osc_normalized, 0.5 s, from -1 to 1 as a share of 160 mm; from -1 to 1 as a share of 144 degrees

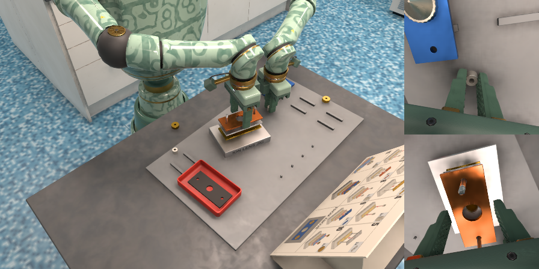R 512 14 981, 0 2 -100, -99 15 0, 60. L 472 169 904, 0 1 -100, 99 -16 0, 15. Base. Camera 1038 -434 1668, -57 35 -74, 54 84 -2

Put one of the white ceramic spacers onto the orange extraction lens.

[-0.058, -0.170, 0.302, 0.000, 0.000, 0.000, -0.08, 0.029, -0.072, 0.267, 0.000, 0.000, 0.000, 0.80, 0.000, 0.000, 0.000]
